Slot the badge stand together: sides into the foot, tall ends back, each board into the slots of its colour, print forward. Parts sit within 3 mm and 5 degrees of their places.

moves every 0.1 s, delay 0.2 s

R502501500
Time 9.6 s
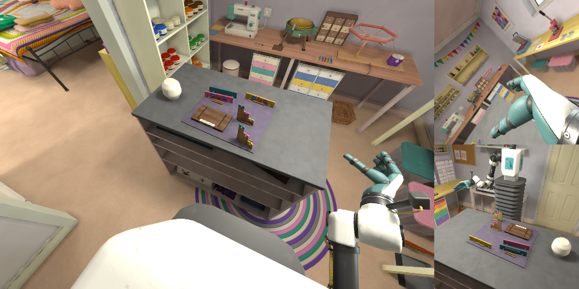C556 R615605312492514599600506508096t515488623i521606624m504606625r487607622l472604602e566626195 E524556

hold
Ri501500500r500489501l500498501
Ri502500500m501500500r500458494l502476507
Rm502500500r502436467l506446496
Rm502500500r503449447l507439468
Ri501500500r502476456l504462454
Rl502488463
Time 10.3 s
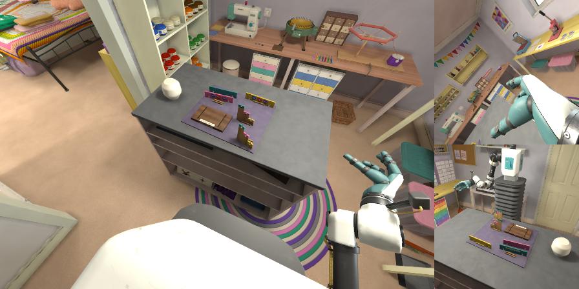C556 R615605312492514599600505508096t515488623i523605624m505606625r488551604l476564606e566626195 E524556

Rl500500483
Rr500501495l501500494
Rr500500498 B500502503
Rr500500498 B498505512
Rr500500498 B496511525
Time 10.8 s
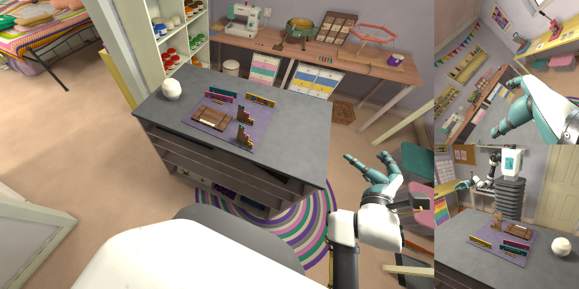C556 R615605312492514599600505508096t515488623i524605624m506606625r490540568l479539560e566626195 E524556

Rr500500498 B495516537
B493521547
B491525557
B490529565
B490530569
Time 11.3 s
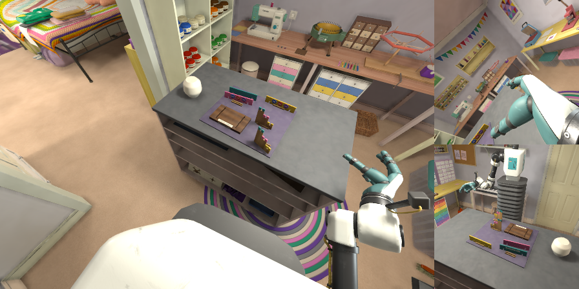C556 R615605312492514599600505508096t515488623i524605624m506606625r490540566l479539559e566626194 E524556

B489532574
B488533576
B487533577
B488532573
B489531570
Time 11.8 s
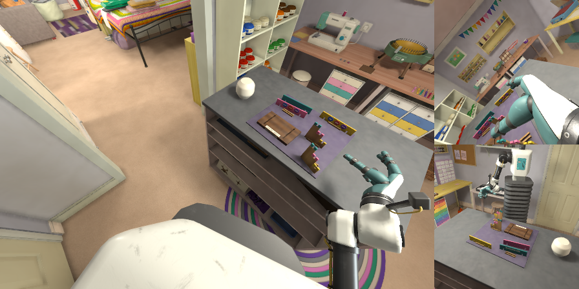C556 R615605311492514599600505508096t515488623i524605624m506606625r490540566l479539559e567626192 E524556

B490528564
B491524556
B493520546
B495515534
B497510524
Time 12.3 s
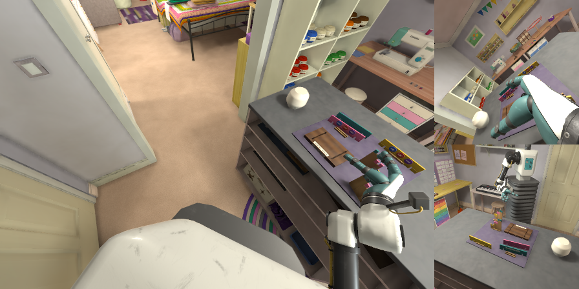C556 R616605311492514599600505507096t515488623i524605624m506606625r490540566l479539559e567626193 E524556

B499504511
hold
hold
hold
hold
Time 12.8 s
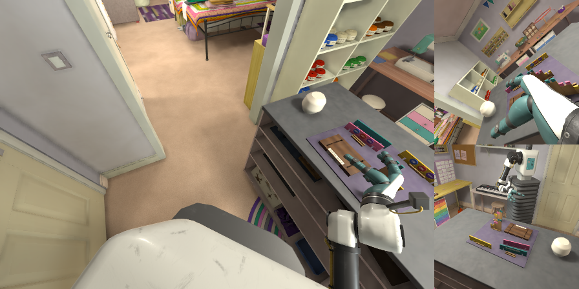C556 R616605311492514599600505507096t515488623i524605624m506606625r490540566l479539559e566626195 E524556

hold
hold
hold
hold
E490498
E468494
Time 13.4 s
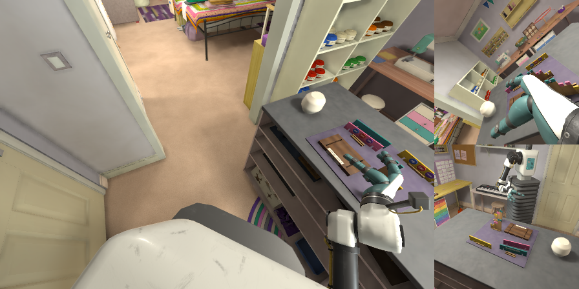C556 R615605312492514599600505508096t515488623i524605624m506606625r490540566l479539559e566626195 E524556

E437487
E405481
E377476
E359472
E351470
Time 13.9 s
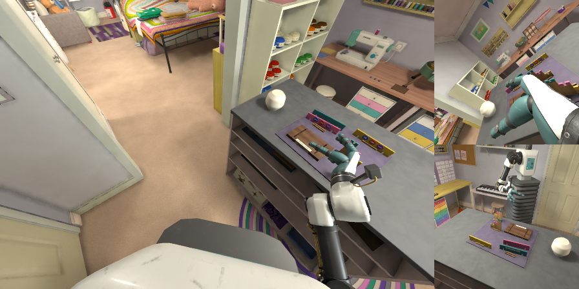C552 R588606340464514592593505536096t515488623i524605624m506606625r490540566l479539559e574627214 E507552

E354471
E366473
E389478
E421484
E455491
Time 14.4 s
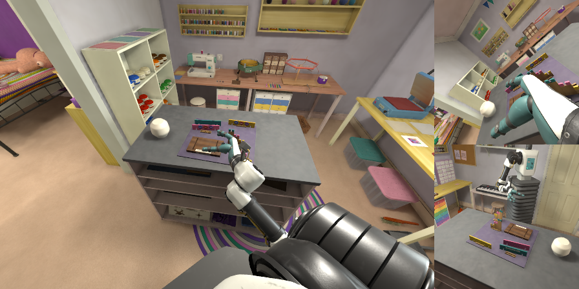C543 R488609368410514541542505591096t515488623i524605624m506606625r490540566l479539559e566630267 E463544

hold
hold
hold
hold
hold
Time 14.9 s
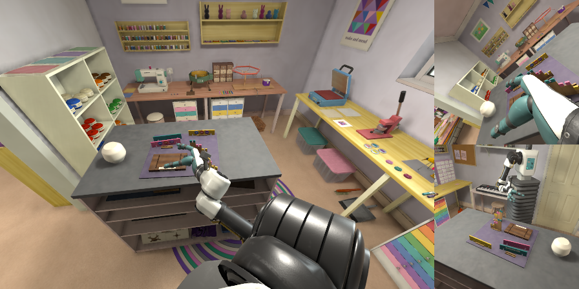C541 R459610361403514521522505597096t515488623i524605624m506606625r490540566l479539559e556631280 E451541

hold
R500501503499496498500t500508501i500489501m500492500
R500501505499491495500t500512501i500485501m500488500
R499501507499488493500t500513501i500487500m500488500
R499501509498485492500t500512500i500489500m500488500
R498501510498484491500t500513500i500488500m500488500
R497502510499484491500t500513500i500488500m500488500
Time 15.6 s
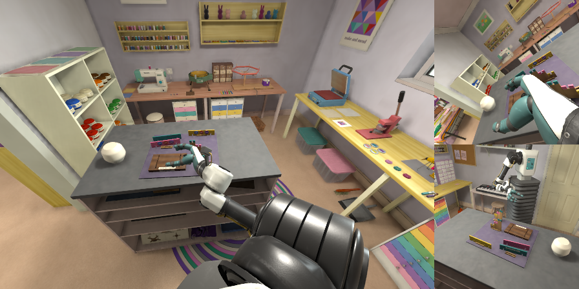C541 R459610362403520510511505599079t515499624i524591625m506595625r490540566l479539559e563626289 E451541

R496503510500484491500t500512500i500488500m500488500
R496504511501484490500t500511500i500489500m500488500
R497503511501485491500t500510500i500495500m500489500
R497503510501486492500t500502500i500496500m500495500
R497503510501487492500t500503500m500497500
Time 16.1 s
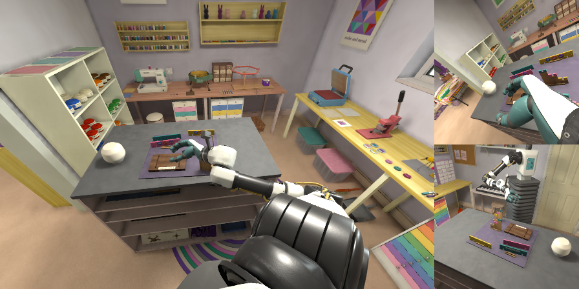C541 R457612365408536482483506598043t515517624i524574625m506577625r490540566l479539559e575605313 E451541

R497503510502488492500i500498500
R497504510502488493500t501510498i500495499m500494498r500501498l500501499
R497504509503488493500t500503499i500498499m500498499r500501500l500501500
R498504510503487492500t500499500i500501500m500501500l500500501
R499504510504486492500t499496501r500500501
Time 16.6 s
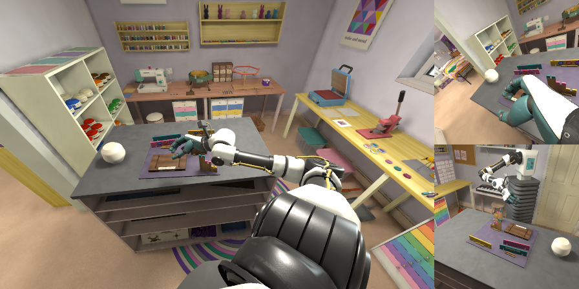C541 R457613368421548463461507592030t515524624i524569625m506569625r490540566l479539559e575592325 E451541

R499503510505485492500
R499503510506485491500
R499504510506484491500
R500504509507484492500
R501504509507484493500
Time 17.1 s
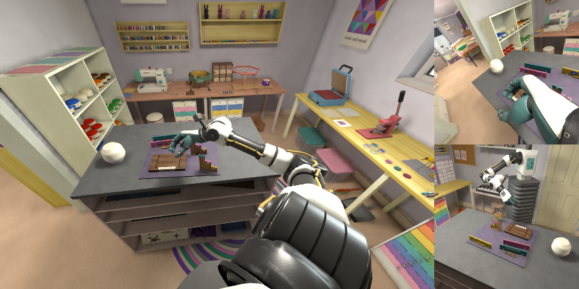C541 R457615371440562449440507579031t515523624i524569625m506570625r490540566l479539560e565596330 E451541

R501504509508485493500
R501504508508485493500
R502504507508485493500
R503504507509485494500
R503504507509484495500
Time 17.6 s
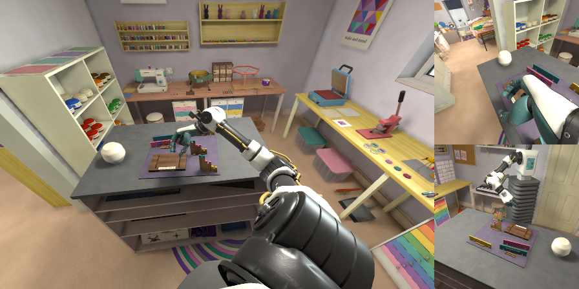C541 R459617375465576445420507560031t515523624i524569625m506570625r490540566l479539560e549602333 E451541

R503504506509484496500
R504504506510485496500
R505504506511485496500
R505504506511485497500
R505504505510485498500
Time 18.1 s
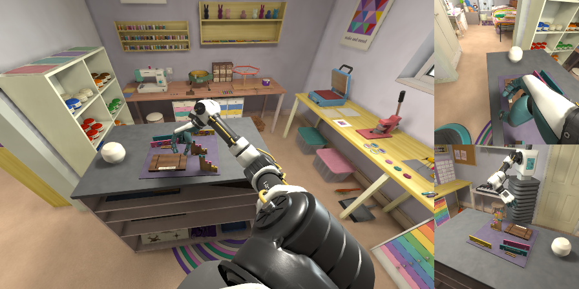C541 R462619377487587452407507536031t515523624i524569625m506570625r490540566l479539560e538603335 E451541

R506505505510485498500
R507505505511485499500
R507504504511485499500
R508504504511485500500
R508504503511485501500
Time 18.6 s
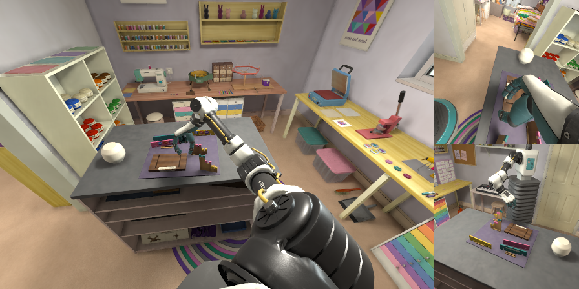C541 R466622379502595469401505510031t515523624i524569625m506570625r490540566l479539560e533603336 E451541

R509505503511485502500
R510505503511485502500
R511505503511485502500
R511505503510485503500
R511506503510485504500
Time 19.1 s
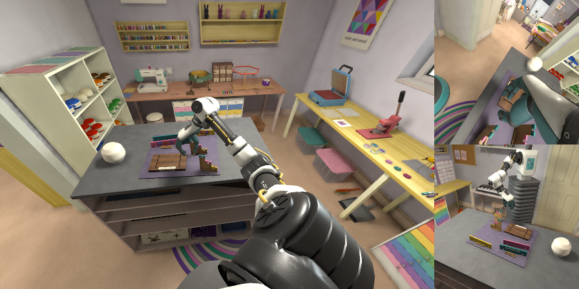C541 R471624381506599491401504484031t515523624i524569625m506570625r490540566l479539560e537603336 E451541

R511506503510486505500
R512505502510486505500
R513505502509485506500
R513505503509485507500
R514506503509486507500
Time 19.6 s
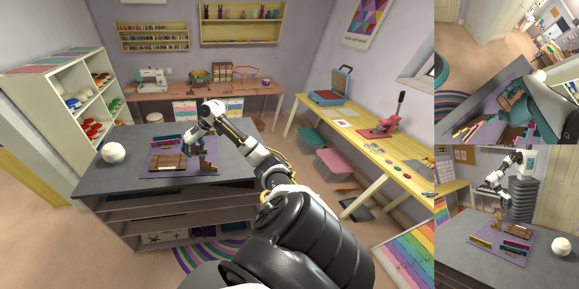C541 R477626382498599511409503458031t515523624i524569625m506570625r490540566l479539560e548600335 E451541

R514506502509486507500
R514506502508485508500
R514506503507485509500
R515506504507486509500
R515506503507486509500
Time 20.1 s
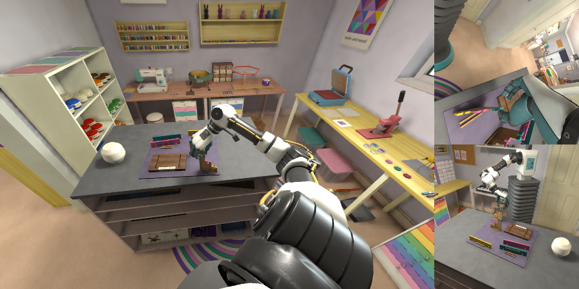C541 R483628383480595525424501435031t515523624i524569625m506570625r490540566l479539560e564590334 E451541

R514506503507485510500
R514507504506486510500
R515507504505486510500
R514507504505486511500
R514507504505485511500
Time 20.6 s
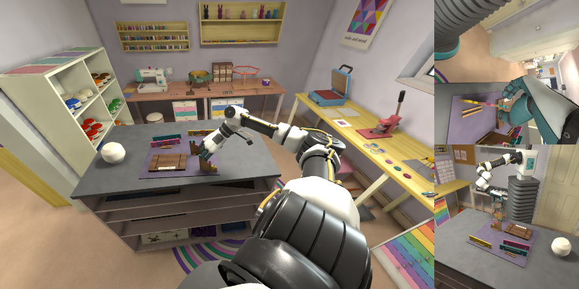C541 R491631383457586528443498418031t515523624i524569625m506570625r490540566l479539560e573577334 E451541

R514508504504485511500
R513508504503486511500
R511507504502487511500
R509507504502489509500
R506508504501492507500
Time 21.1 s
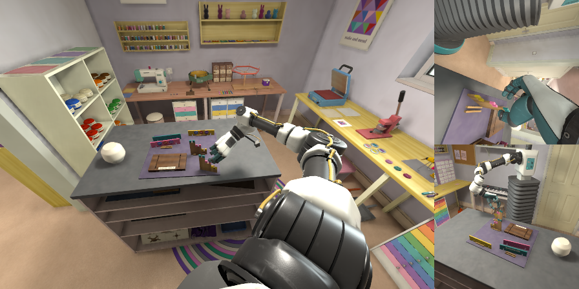C541 R498633383434573520467496406031t515523624i524569625m506570625r490540566l479539560e573578334 E451541

R504509503500494504500
R501507503500497502500
R500503504
hold
hold
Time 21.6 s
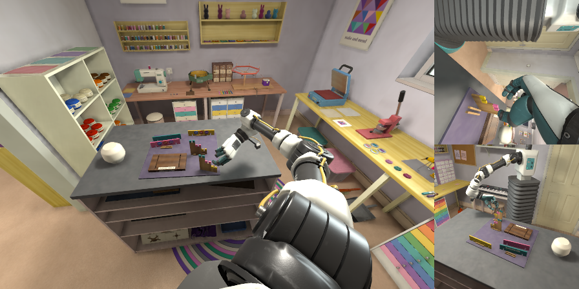C541 R501636382424564511481495402031t515523624i524569625m506570625r490540566l479539560e568586334 E451541

hold
hold
R499502504
R499503506
hold
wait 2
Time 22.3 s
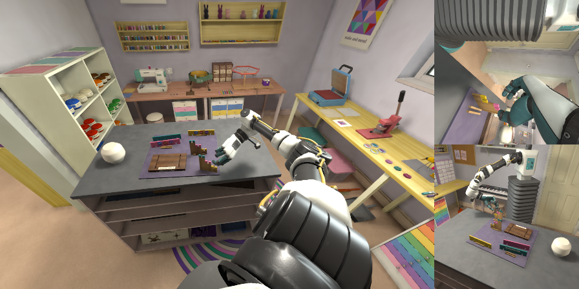C541 R501637383424564511481495402031t515523624i524569625m506570625r490540566l479539560e568586334 E451541

R492509504t500504500i500497500m500497500
R484517505500499500500t500506500i500496500m500496500
R480522505i500495500m500496500
R480522506t500505500i500495500m500496500
R484519505t500504500i500495500m500496500
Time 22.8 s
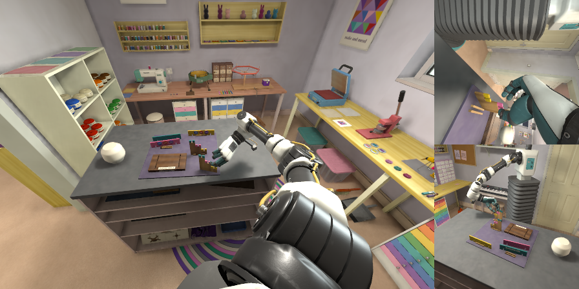C541 R496641383424564511482495402024t515527624i524566625m506567625r490540566l479539560e563591334 E451541

R488514505t500504500i500495500m500496500
R495508504t500504500i500495500m500496500
Rt500504500i500495500m500496500
Rt500504500i500495500m500495500
R499501503t500504500i500495500m500495500
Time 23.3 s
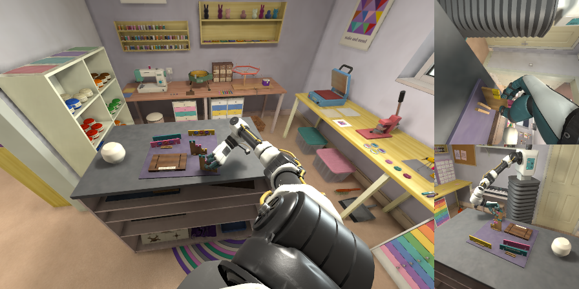C541 R490648384424564511482495402012t515533624i524559625m506561625r490540566l479539560e554598334 E451541

Rt500504500i500495500m500495500
Rt500505500i500495500m500495500
Rt500500499i500499500m500495500
R500500504t501506498i499497499m500498499r500500499l500500499
R499493504500501499500t502515495i498493497m500495497r500500497l500500497
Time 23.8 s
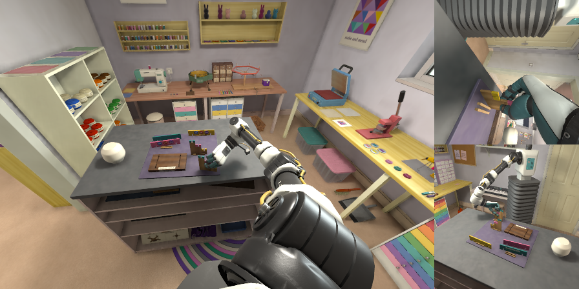C541 R490648384424564511482495402002t515537625i524553626m506555626r490540566l479539560e554598334 E451541

R494485504501503499500t503524491i497489495m500493495l501500497
R479482504501509499500t502523491i497488495m499491495r500500497
R463485505501514499500t502523491i497487495m499490495r500500497l501501497
R452488507501517499500
R448491508501518499500r500500497
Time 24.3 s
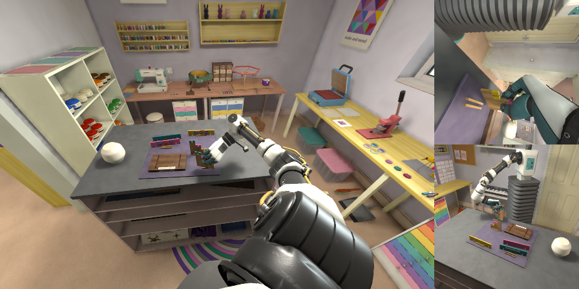C541 R484641385426565518473496404000t515539624i524553626m506554625r490540563l479539557e557596333 E451541

R447493508501519499500r500500497l500500498
R449495508501519499500
R453497509501519500500t503523490r500501497l500501498
R455497509501520501500
R459498508500520501500
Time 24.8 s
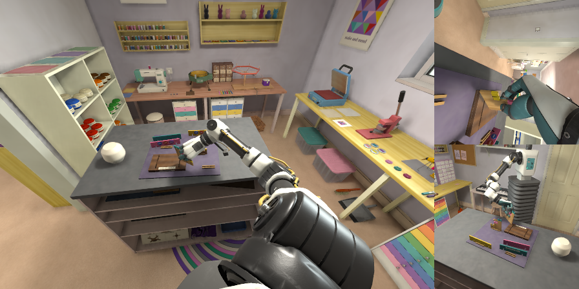C541 R458637388438567542444499417000t515539624i525552626m506555625r490540559l479540553e550605330 E451541

R461499508500520500500r500501499l500501498
R464500508501520500500
R466500508501519501500
R469501507500519501500m499489494r499501499
R472503507500519501500
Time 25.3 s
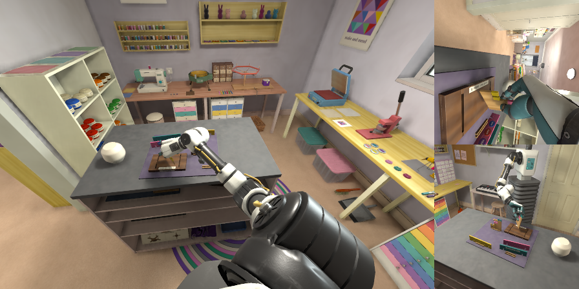C541 R439636392456566561418498442000t515539624i525552626m506555625r490542557l478542551e530618322 E451541

R474504506501519501500
R476504506501519501500
R480505505501518501500
R484507504501515501500
R489510504500511501500
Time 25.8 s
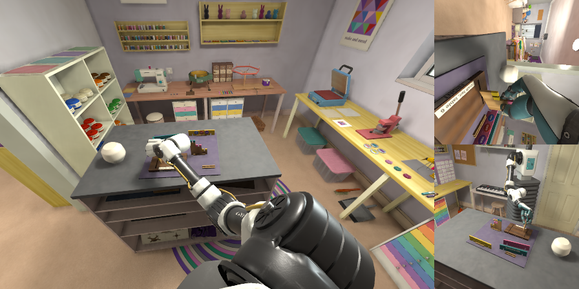C541 R426637395476565572404496472000t515539624i525552626m507555625r490542556l478542551e509623311 E451541

R492511504500507500500
R496508503
hold
Rt504523490
hold
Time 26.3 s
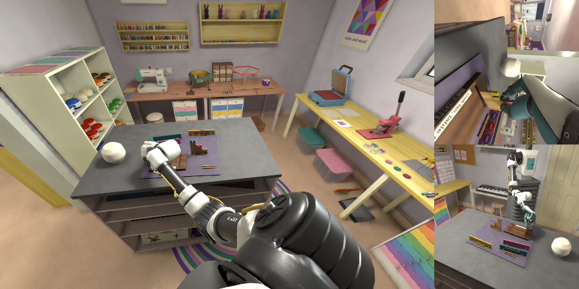C541 R422640396487564575401495487000t515539624i525552626m507555625r490542556l478542551e500623306 E451541

hold
hold
R499501501
hold
hold
R500501501
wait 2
R500504502501502503500
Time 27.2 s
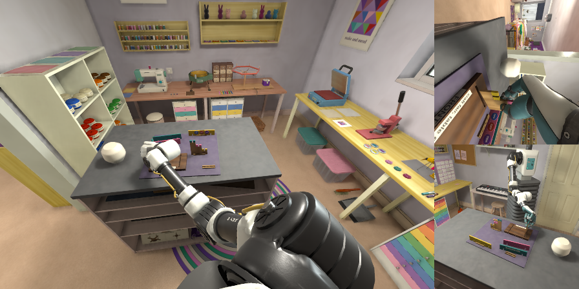C541 R422640396487564576401495486000t515539624i525552626m507555625r490542556l478542551e499623305 E451541

R500506501502504505500
R500508500503505506500
R500507501503504506500
R500507501502502504500
R500507500502501502500
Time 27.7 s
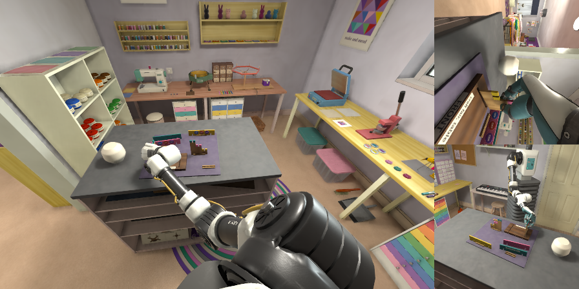C541 R422642396486561578401488492000t515539624i525552626m507555625r490542556l478542551e500625303 E451541

R500506499
R500503498498500500500
R500502501494500499500
R499502505492500499500
R499502505t505522491i496487494m499490495
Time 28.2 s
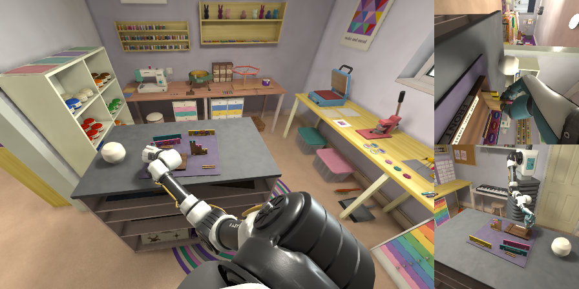C541 R422644395486560579401486493000t515539624i525552626m507554625r490542556l478542551e501626300 E451541

hold
R500502501499500500500
hold
R500502502t505527488i494485493m498488494r500501500
R500504502500499500500t506534482i493482490m498484491
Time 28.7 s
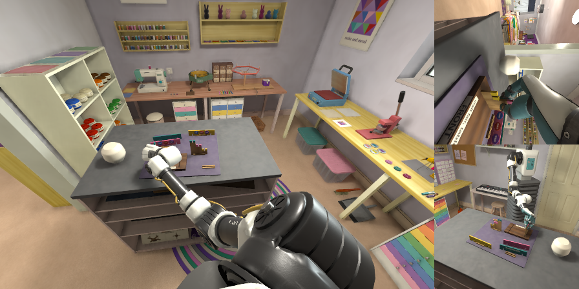C541 R422644395486565575401486494000t516539624i526552626m507554625r490542556l478542551e501625303 E451541

R500506502501499500500t506535482i494481491
R500507501i496480490
R500509500m499484491
R500509500t506535481
R500510500
